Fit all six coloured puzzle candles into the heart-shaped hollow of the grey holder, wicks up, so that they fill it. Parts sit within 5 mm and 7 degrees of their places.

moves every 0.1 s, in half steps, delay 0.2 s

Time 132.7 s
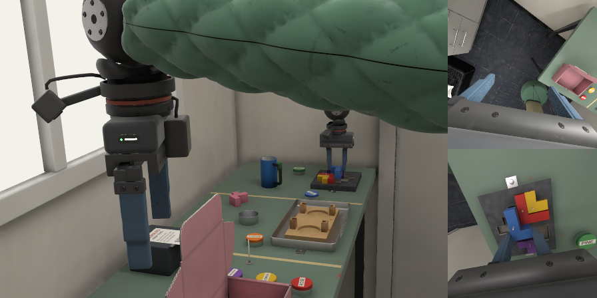C514 R592638693500600500406500534038e675490667 L480554376500600500505500600110e581513300

R503516497
R501508498
hold
hold
R503496497
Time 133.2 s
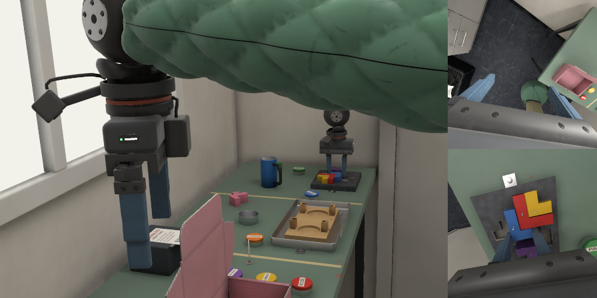C514 R592642693500600500406500534038e673493668 L480554376500600500505500600110e581513300

hold
hold
hold
R501496498500500500510
hold
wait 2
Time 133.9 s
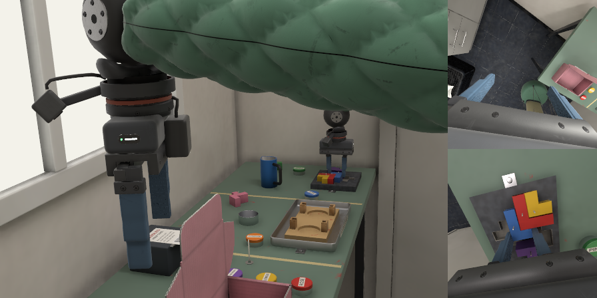C514 R592642693500600500406500535041e673493668 L480554376500600500505500600110e581513300

hold
R503496499
R503490499
R503480499
R501462498
R502438496
R490418492500494500503
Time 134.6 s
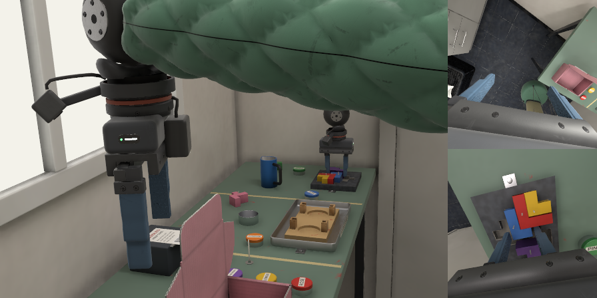C514 R592640694500600500406500535048e674490667 L480554376500600500505500600110e581513300

R474404485500488500500
R447414472499480502509
R421434461499474502500
R401464451500472500508
R394484448500472500500
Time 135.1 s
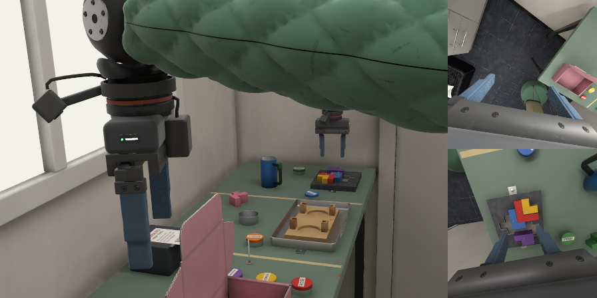C514 R581618688500600500402500522057e678484665 L480554376500600500504500600110e581513300

R392494447500470500506
R390496446500470500500
R391496444502470501503
R391494444501472503500
R393494445499472502500
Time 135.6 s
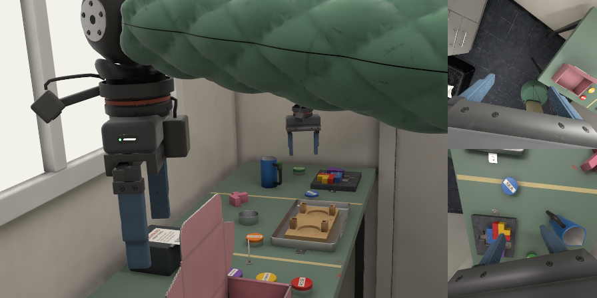C514 R552617676500600500400500495074e666505669 L480554376500600500505500600110e581513300

R391496444500470500500
R391500444502472501500
R390502446502472501500e403618478
R395512446500472500500e396608470
R403528452500472500500
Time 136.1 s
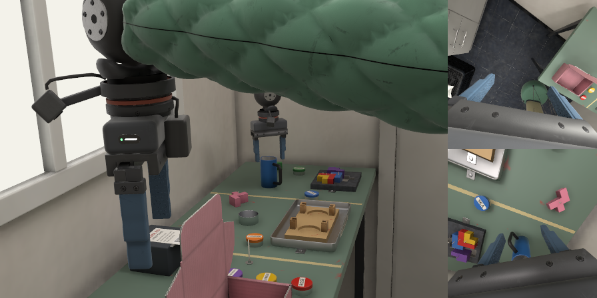C514 R526617663500600500404500473074e647533668 L480554376500600500505500600110e581513300

R426550459501476503500
R454564475501484503500
R477562486501492503500
R493550495
R503534499
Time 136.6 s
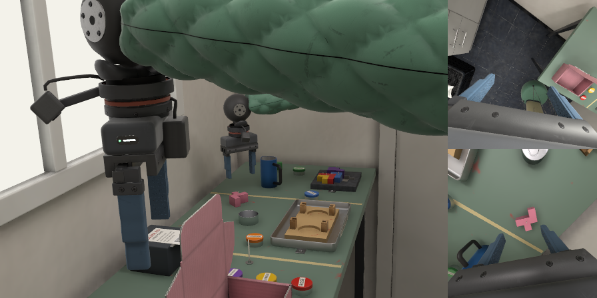C514 R505630654500600500412500453074e631551661 L480554376500600500505500600110e581513300

R504518500500500500500
hold
hold
R501496498
hold
